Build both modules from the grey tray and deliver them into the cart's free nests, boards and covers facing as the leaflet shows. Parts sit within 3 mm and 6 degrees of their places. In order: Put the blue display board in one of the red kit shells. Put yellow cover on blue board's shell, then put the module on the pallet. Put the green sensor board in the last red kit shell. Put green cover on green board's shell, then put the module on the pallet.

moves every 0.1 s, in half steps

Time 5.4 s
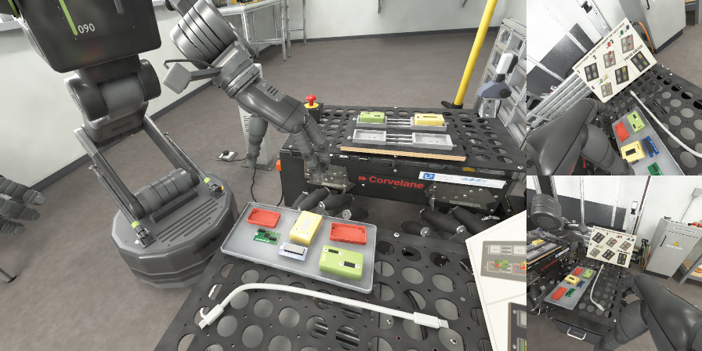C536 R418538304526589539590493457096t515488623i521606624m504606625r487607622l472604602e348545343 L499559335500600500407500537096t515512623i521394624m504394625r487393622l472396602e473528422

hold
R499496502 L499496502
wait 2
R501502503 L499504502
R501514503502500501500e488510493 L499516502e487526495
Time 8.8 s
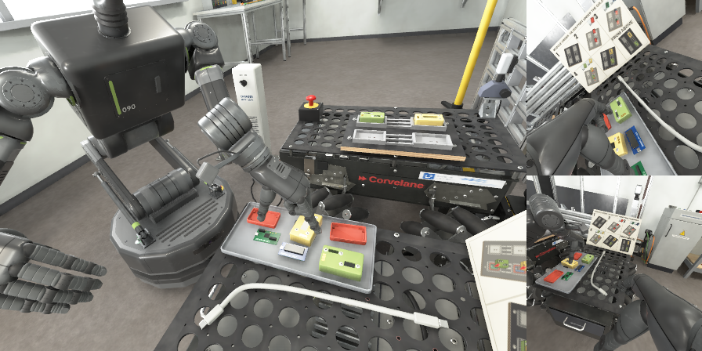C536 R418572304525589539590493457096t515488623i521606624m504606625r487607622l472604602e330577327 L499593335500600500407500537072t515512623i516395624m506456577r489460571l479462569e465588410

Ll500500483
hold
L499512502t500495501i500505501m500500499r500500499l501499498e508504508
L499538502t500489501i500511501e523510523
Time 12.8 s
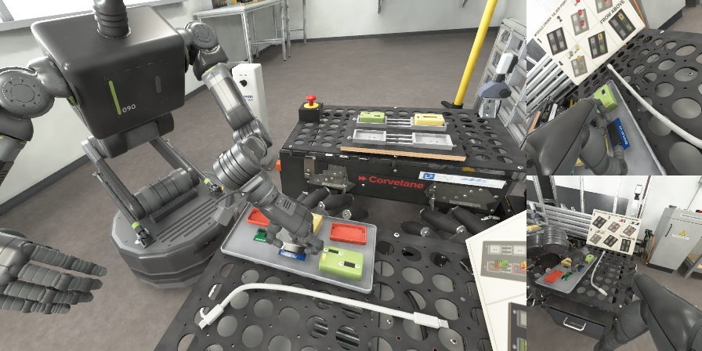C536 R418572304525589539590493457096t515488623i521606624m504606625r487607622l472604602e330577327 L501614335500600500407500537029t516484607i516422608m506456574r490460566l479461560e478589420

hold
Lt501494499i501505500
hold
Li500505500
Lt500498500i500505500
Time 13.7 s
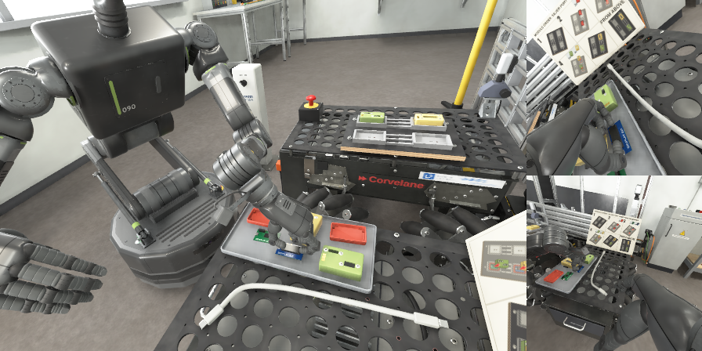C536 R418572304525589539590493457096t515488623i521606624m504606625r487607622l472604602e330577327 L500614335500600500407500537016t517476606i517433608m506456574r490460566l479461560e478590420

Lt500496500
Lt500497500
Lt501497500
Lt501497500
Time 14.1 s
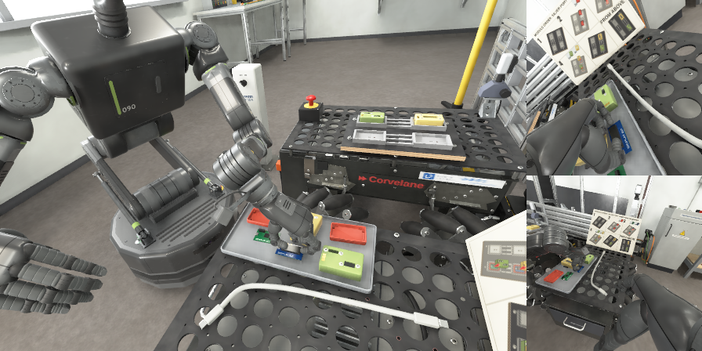C536 R418572304525589539590493457096t515488623i521606624m504606625r487607622l472604602e330577327 L500614335500600500407500537013t517472607i517431608m506456574r490460566l479461560e478590420

hold
Lt500498500
hold
Lt500498500
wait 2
Lt499502499i500503499m500500499r500500499l500500499
Lt500501499i501504499m500500497r500500497l500500497
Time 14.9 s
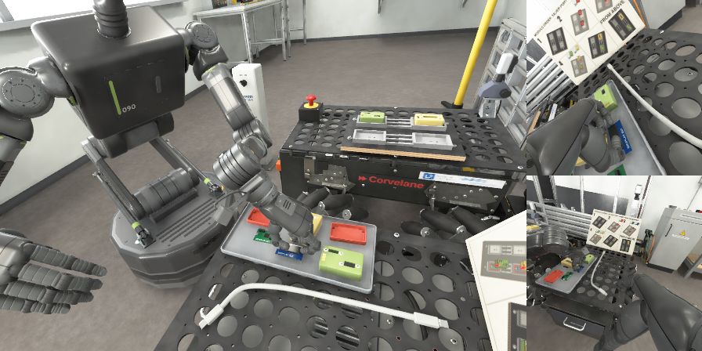C536 R418572304525589539590493457096t515488623i521606624m504606625r487607622l472604602e330577327 L500614335500600500407500537010t518468606i517431608m506456574r490460566l479461560e478590420

Lt500501500i500502500m500501500r500500501l500501500
Lt500497501i500504501m500500501r500500501
Li500504501l501500502
Li501505500
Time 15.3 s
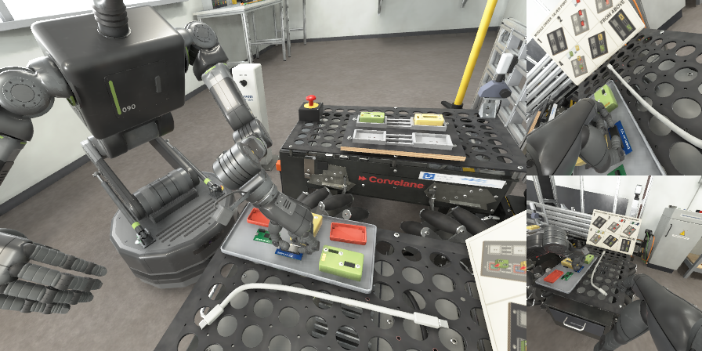C536 R418572304525589539590493457096t515488623i521606624m504606625r487607622l472604602e330577327 L501614335500600500407500537006t517467607i518436608m506457574r490460566l478461560e478589420

Li501505500
Lt500499500i501505500
Lt500498499i500505500
Li500505500
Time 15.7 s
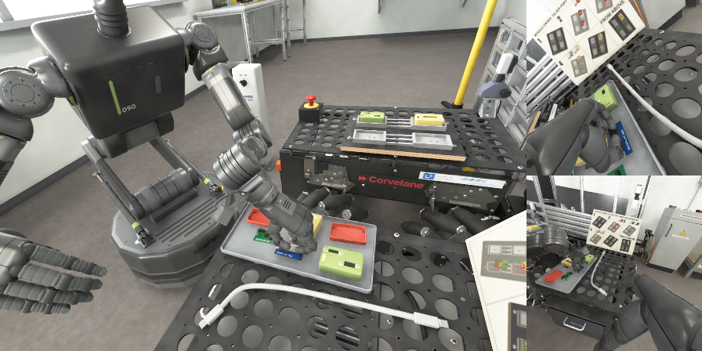C536 R418572304525589539590493457096t515488623i521606624m504606625r487607622l472604602e330577327 L501614335500600500407500537001t517466607i519442608m506457574r490460566l479461560e478589420

Lt500497500i500505500
Li500505500
Lt500497500i500504500
Lt500497500i500503500
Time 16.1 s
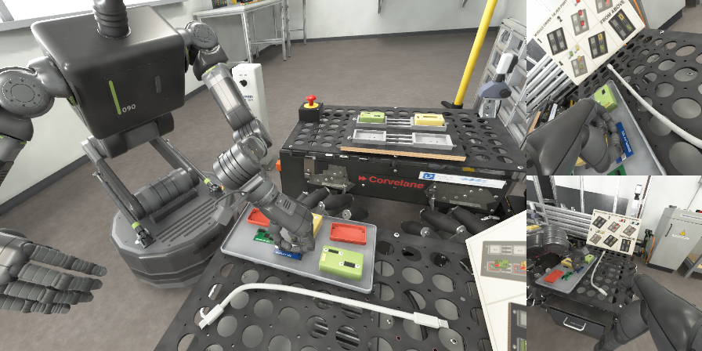C536 R418572304525589539590493457096t515488623i521606624m504606625r487607622l472604602e330577327 L501614335500600500407500537000t517463607i519447608m506457574r490460566l479461560e478589420

Lt500496500
Lt500496500i500501500
L499496502t500500499
L499492502t501498498i501503498m500500498r500500498l500500498e509494499
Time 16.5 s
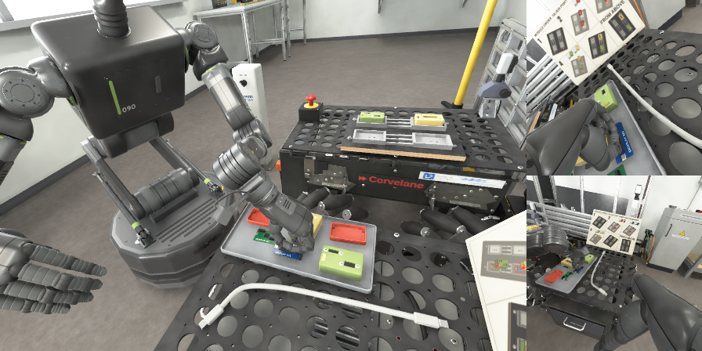C536 R418572304525589539590493457096t515488623i521606624m504606625r487607622l472604602e330577327 L500614335500600500407500537000t517460607i519448608m506457574r490460566l479461560e478589420

L504484502t501497498i501504498m500500497r500500497l500500497e520486498
L509470504m500500497r500500497e528482497
L528470510500498500500m500500497r500500497l500500497e528484501
L557480520500494500500m500500497r500500497e530488511
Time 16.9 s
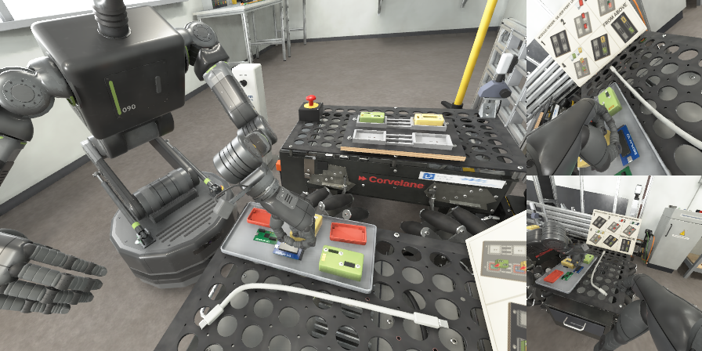C536 R418572304525589539590493457096t515488623i521606624m504606625r487607622l472604602e330577327 L502610335500600500407500537000t518460606i520449608m506456571r490460563l479461557e483587420

L583492529500492500500m500500497l500499498e534488521
L601496534500490500500m500500497r500499498l500499498e539488525
L602496535500490500500t500498499i500502499e539486525
L599498533498490499500
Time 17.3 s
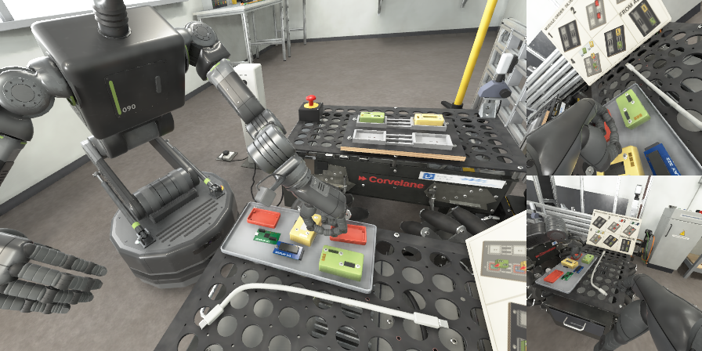C536 R418572304525589539590493457096t515488623i521606624m504606625r487607622l472604602e330577327 L520609341500600501405500531000t518460606i520449608m506456567r490459560l478460554e490585424

L578502527498494499500m500500501l501500500
L550512519500496500500r500500501l501500501
L524514510
L509508504t500499499
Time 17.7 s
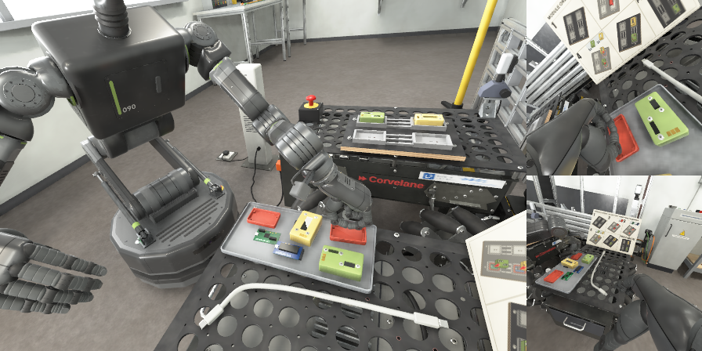C536 R418572304525589539590493457096t515488623i521606624m504606625r487607622l472604602e330577327 L532611345500600501404500528000t517460606i519449608m506456568r490459560l479460555e494583427

Li500501499
L499498502
hold
hold
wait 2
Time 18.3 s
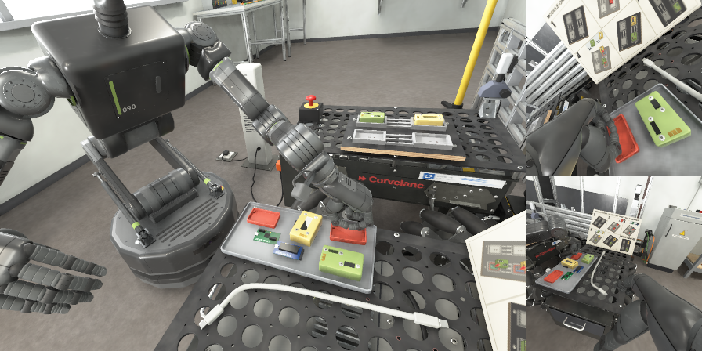C536 R418572304525589539590493457096t515488623i521606624m504606625r487607622l472604602e330577327 L532612345500600501404500528000t517461606i519449608m506456568r490459561l479460555e494584427

L494472499t500501500i500499500m500500501
L482448497t499509502i498488501m500500502r500500502l500500502
L451450488498504499500t498519502i497479501m500500502r500502503
L419476481500508500500t497520501i497477500m500500502r500502503
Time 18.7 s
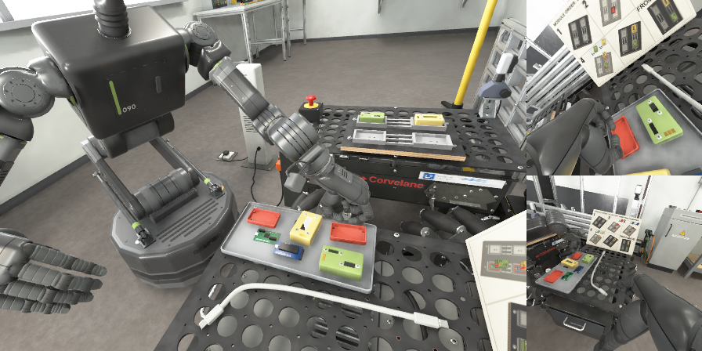C536 R418572304525589539590493457096t515488623i521606624m504606625r487607622l472604602e330577327 L528605344500600500404500529007t516469608i518438609m506457569r490460562l479460556e493582425

L399496477500510500500t498514500i498484499m500500505r500501503l500500502
L395498475500510500500e466512477
L403498478500508500500t501503499
L413498480500508500500r500499501l500501501
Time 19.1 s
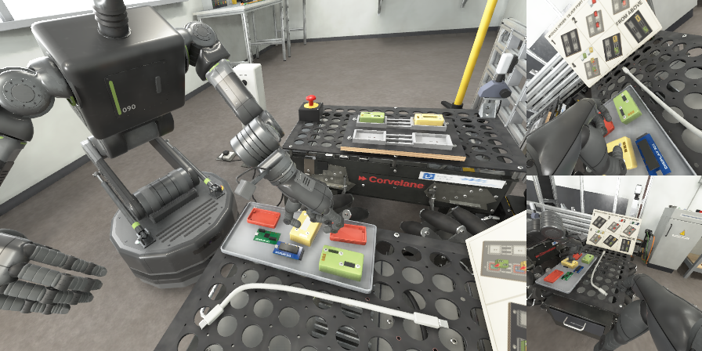C536 R418572304525589539590493457096t515488623i521606624m504606625r487607622l472604602e330577327 L509605339501600500406501535029t515483608i516422608m506457574r490461565l479460558e487585422

L429498483499506502500
L451498488499504502500
L476498494l500500501
L491498501
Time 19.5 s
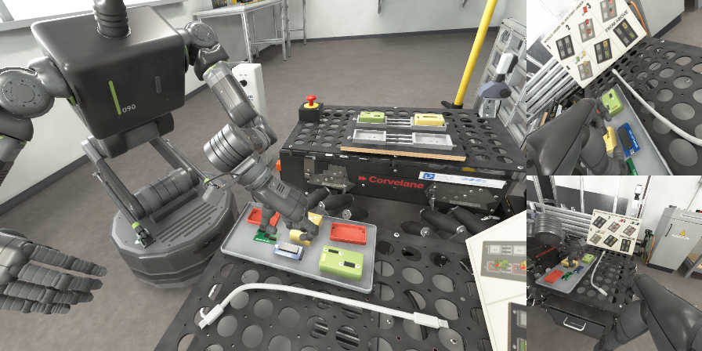C536 R418572304525589539590493457096t515488623i521606624m504606625r487607622l472604602e330577327 L498605336500600500407500538030t516484607i516422608m506457574r490460566l478461559e482587419

hold
hold
hold
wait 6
L500514500
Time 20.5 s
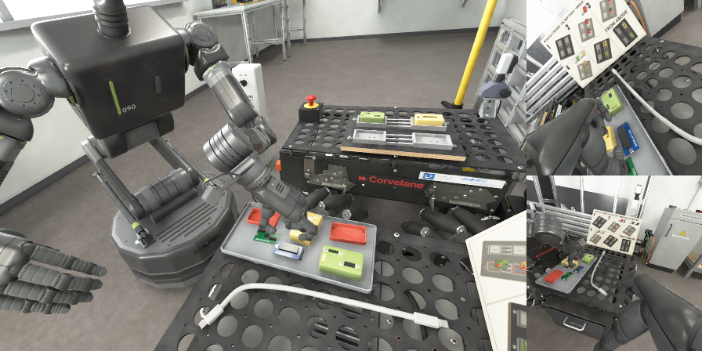C536 R418572304525589539590493457096t515488623i521606624m504606625r487607622l472604602e330577327 L498605336500600500407500538030t516484607i516422608m506457574r490460566l478461560e482587419

L501532498
L501542498
L500538500
L499528502
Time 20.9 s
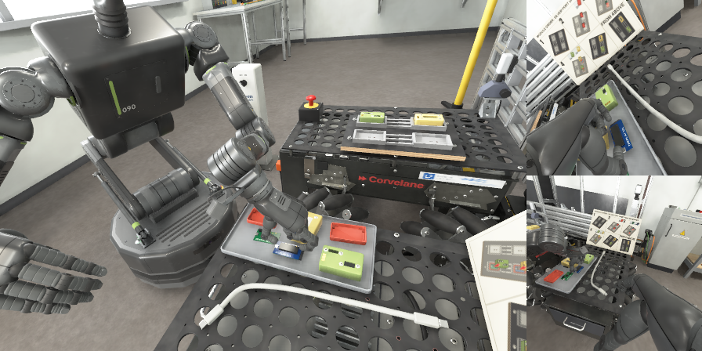C536 R418572304525589539590493457096t515488623i521606624m504606625r487607622l472604602e330577327 L498613336500600500407500538030t516484607i516422608m506457574r490460566l478461560e480589421

L499518502
L500508500
hold
hold
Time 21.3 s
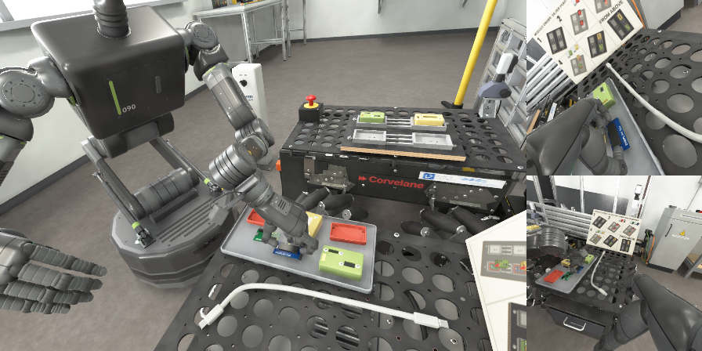C536 R418572304525589539590493457096t515488623i521606624m504606625r487607622l472604602e330577327 L498615335500600500407500538030t516484607i516422608m506457574r490460566l478461560e480589421

hold
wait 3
Lt501495499i501505500
hold
Li501505500
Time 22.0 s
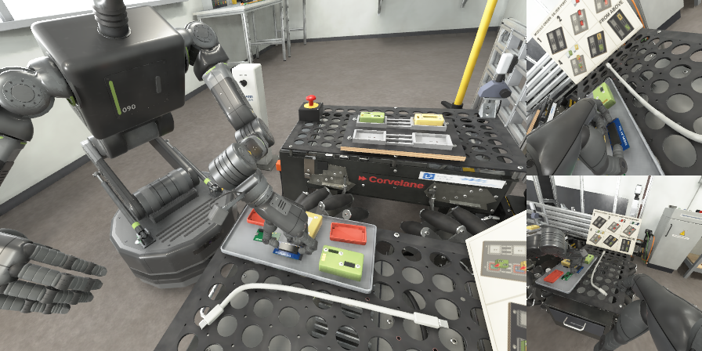C536 R418572304525589539590493457096t515488623i521606624m504606625r487607622l472604602e330577327 L498615335500600500407500538025t516481606i517425608m506457574r490460566l478461560e480589421

Lt500497500i500505500
Li500505500
Lt500501500i500501499
Lt500499499i500503498m500500497r500500498l501500498
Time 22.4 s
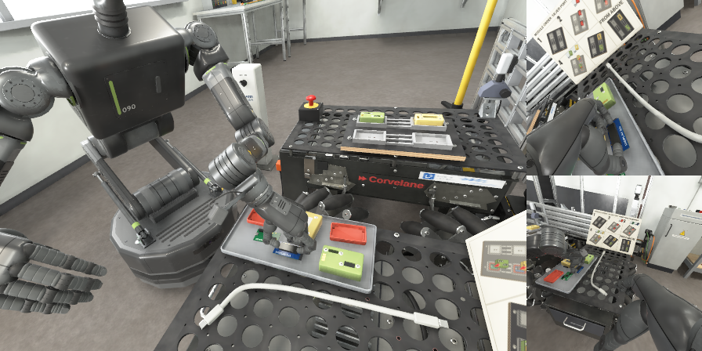C536 R418572304525589539590493457096t515488623i521606624m504606625r487607622l472604602e330577327 L498615335500600500407500538023t516480606i517428608m506457574r490460566l478461560e480589421

Lt500498499i500502499r500500497
Lt500497499i500503499m500500497l501500497
Lm500500497r500500497
Lm500500497r500500497l500500498
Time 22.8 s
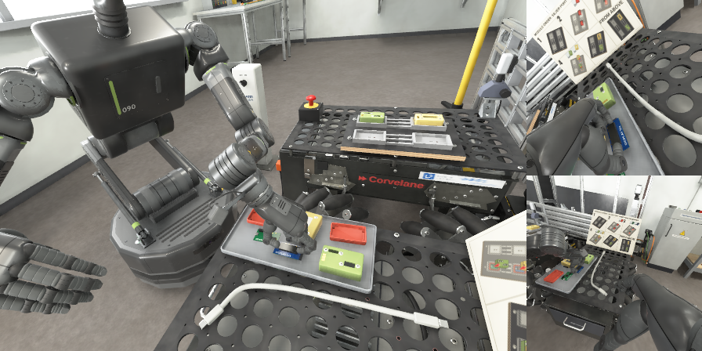C536 R418572304525589539590493457096t515488623i521606624m504606625r487607622l472604602e330577327 L498615335500600500407500538023t517480606i517427607m506456570r491460562l479461556e480589421

Lm500500497l500500498
hold
Lm500499498r499499498l500499498
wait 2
L501492503
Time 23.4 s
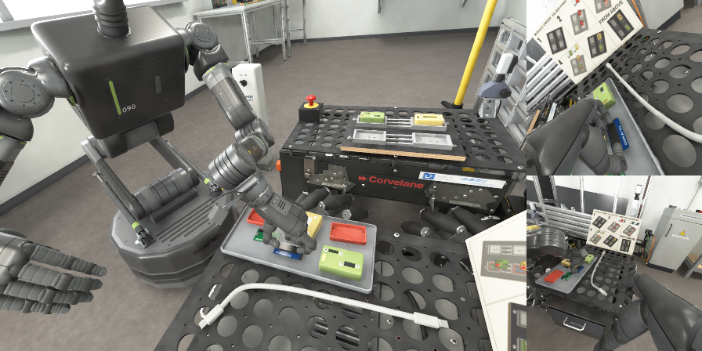C536 R418572304525589539590493457096t515488623i521606624m504606625r487607622l472604602e330577327 L498615335500600500407500538023t517480606i517427607m506455567r490459559l478459554e480589421

L501488503
L507476503
L519470506e519486497
L548474514500496500500e531484504
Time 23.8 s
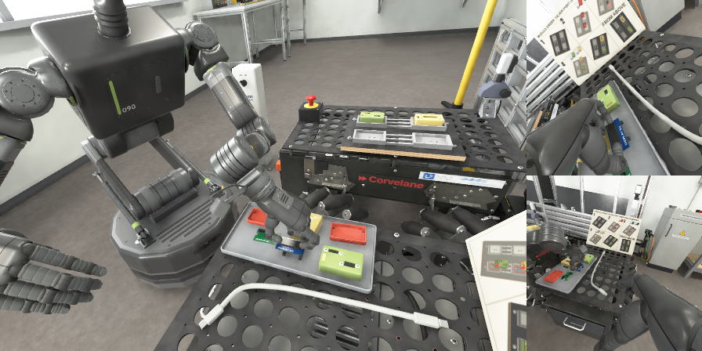C536 R418572304525589539590493457096t515488623i521606624m504606625r487607622l472604602e330577327 L501611336500600500407500537023t517480606i517427607m506455567r490459559l478459554e481588421

L579486523500492500500
L603496529500490500500
L609496529498490499500
L607496530498490499500
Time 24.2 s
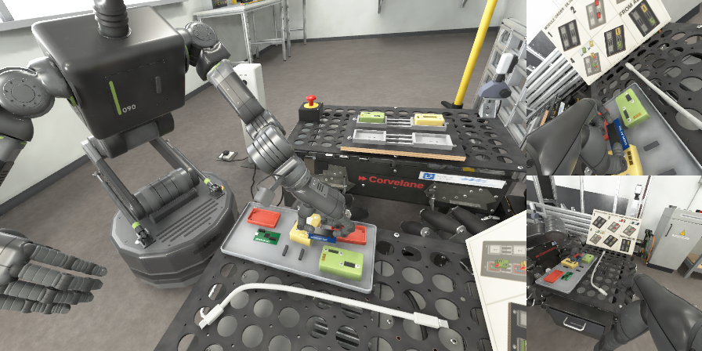C536 R418572304525589539590493457096t515488623i521606624m504606625r487607622l472604602e330577327 L520610341500600500405500531023t517480606i517427607m506455567r490459559l478459554e489586424

L595498527500490500500
L568506520
L541514511
L517514507
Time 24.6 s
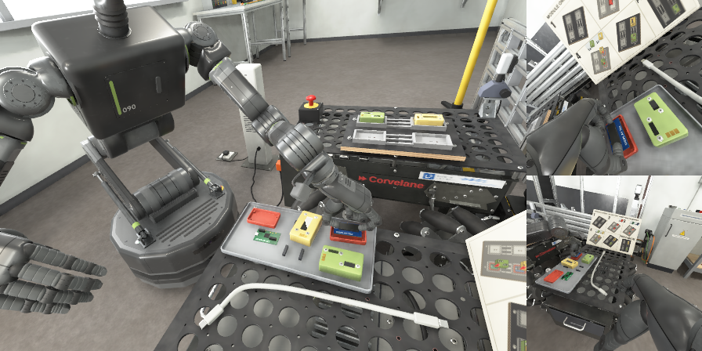C536 R418572304525589539590493457096t515488623i521606624m504606625r487607622l472604602e330577327 L532612344500600500404500528023t517480606i517427607m506455567r490459559l478459554e493584427

L505506504498498499500
hold
hold
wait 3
L499502502
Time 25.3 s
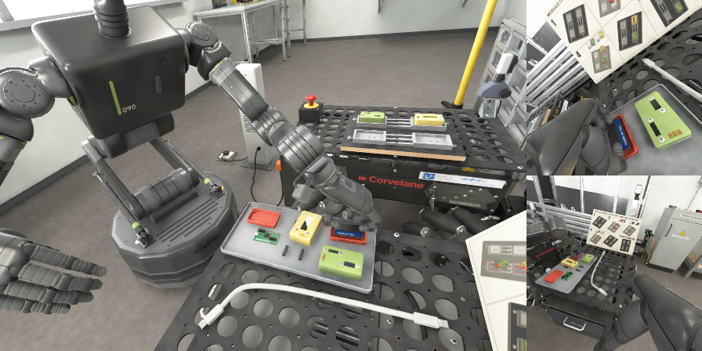C536 R418572304525589539590493457096t515488623i521606624m504606625r487607622l472604602e330577327 L532613344500600499404500527023t517480606i517427607m506455567r490459559l478459554e493584427

L499508502
L499510502
L500506500
L500502500
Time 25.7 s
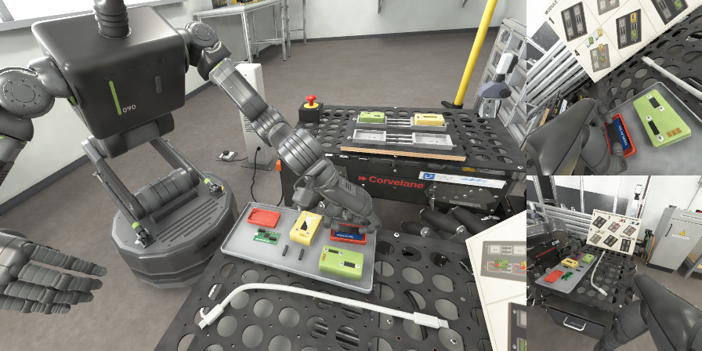C536 R418572304525589539590493457096t515488623i521606624m504606625r487607622l472604602e330577327 L532614344500600499404500527023t517480606i517427607m506455567r490459559l478459554e492585428

L497500501
L497498501
L498498499
L499496497
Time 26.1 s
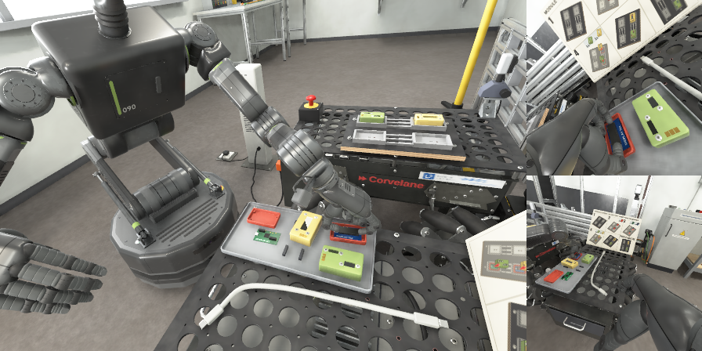C536 R418572304525589539590493457096t515488623i521606624m504606625r487607622l472604602e330577327 L532615344500600499404500527023t517480606i517427607m506455567r490459559l478459554e492585427

L499496497
L499498497
L500498500
Le505492498
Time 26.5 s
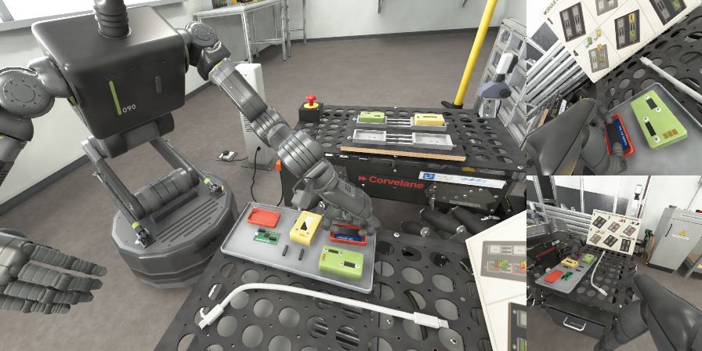C536 R418572304525589539590493457096t515488623i521606624m504606625r487607622l472604602e330577327 L532615343500600499404500527023t517480606i517427607m506455567r490459559l478459554e492584427

hold
hold
hold
hold
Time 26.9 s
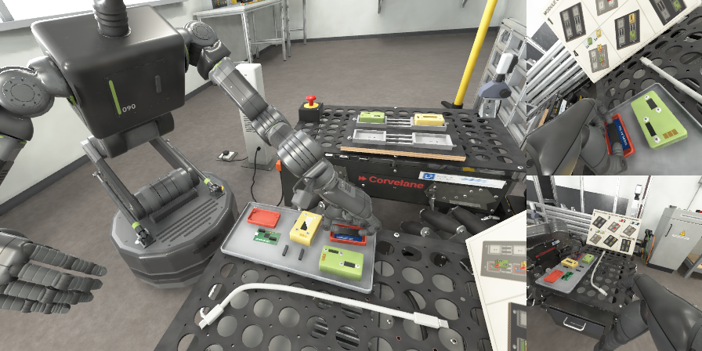C536 R418572304525589539590493457096t515488623i521606624m504606625r487607622l472604602e330577328 L532615343500600499404500527023t517480606i517427607m506455567r490459559l478459554e493584427

hold
Lt499499500i500502500
Lt499500500i500501500
Lt500501500i500499500
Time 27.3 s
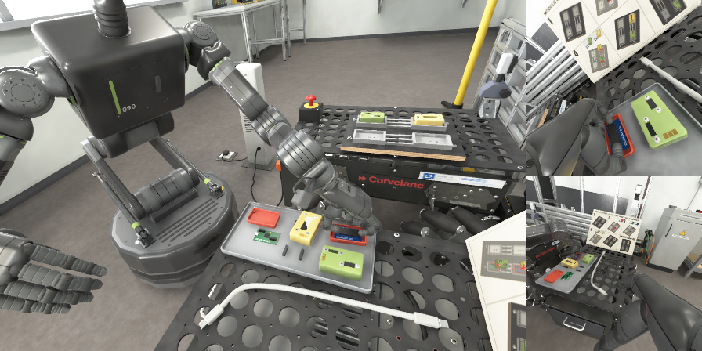C536 R418572304525589539590493457096t515488623i521606624m504606625r487607622l472604602e330577327 L532615343500600499404500527023t516480607i517427608m506455567r490459559l478459554e493584427

Lt500502500i500498500
Lt500503500i499497500
Lt500502500i500498500m500501503r500500502l500501502
L499490502m500501505r500502503l501502503
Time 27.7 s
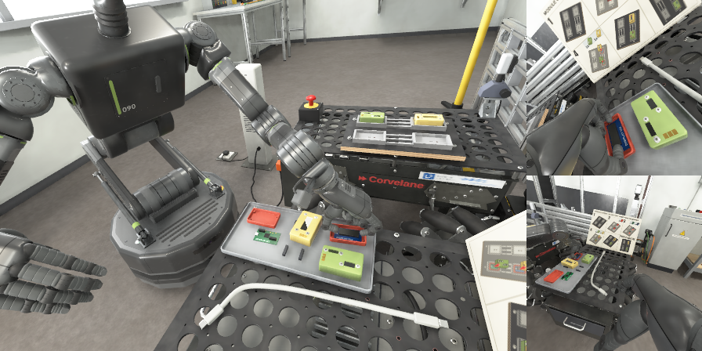C536 R418572304525589539590493457096t515488623i521606624m504606625r487607622l472604602e330577327 L532615343500600499404500527027t516482607i516425608m506456568r490460560l478460555e493584427

L499474502i500499500m500500505r500502503
L499456502m500500504r500500502l501501503
L499446502m500500503r500500502
L499454502502500501500
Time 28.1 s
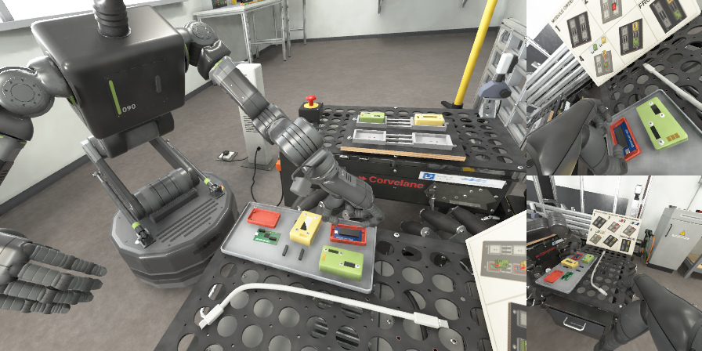C536 R418572304525589539590493457096t515488623i521606624m504606625r487607622l472604602e330577327 L532607343500600499404500527027t516482607i516424608m506456574r490461564l479462558e494582426

L500474500r500500502l500500501
Ll500500501
Lr500499501
Lr500499501l500499501
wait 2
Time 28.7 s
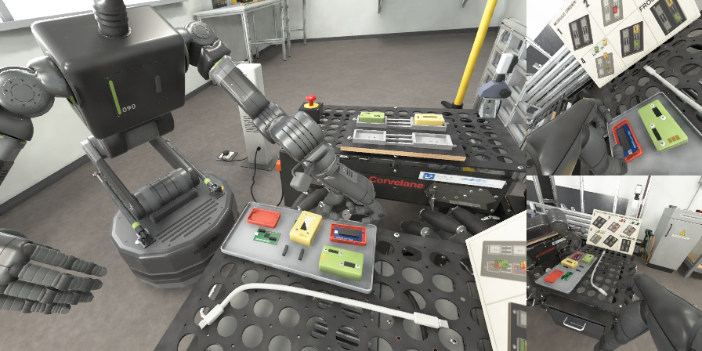C536 R418572304525589539590493457096t515488623i521606624m504606625r487607622l472604602e330577327 L532605343500600500404500527027t516482607i516424608m506456574r490460566l479461559e494581425

Le514492504
Le534476512
L501496503e549460517
Le551450518
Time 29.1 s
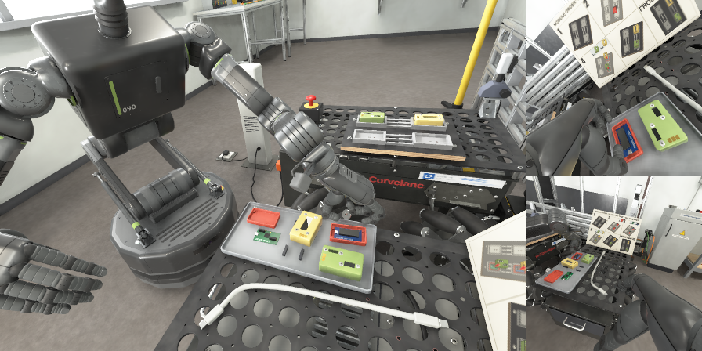C536 R418572304525589539590493457096t515488623i521606624m504606625r487607622l472604602e330577327 L532605343500600500404500527027t516482607i516424608m506456574r490460566l478461560e500577427

Le550446515
Le545444513
Le542442509
Le537440505
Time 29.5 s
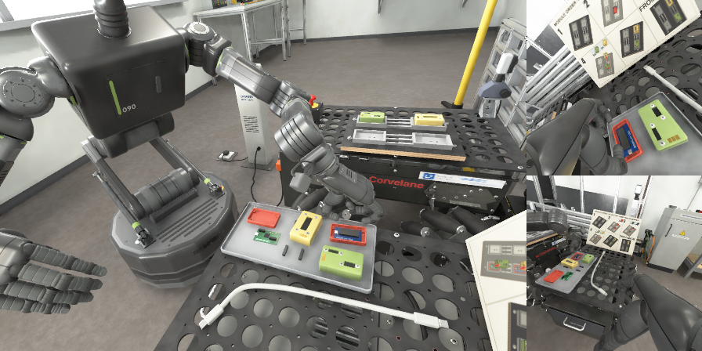C536 R418572304525589539590493457096t515488623i521606624m504606625r487607622l472604602e330577327 L532605343500600500404500527027t516482607i516424608m506456574r490460566l478461560e509566430

Le532440503
Le529436499
Le526434496
Le520434493
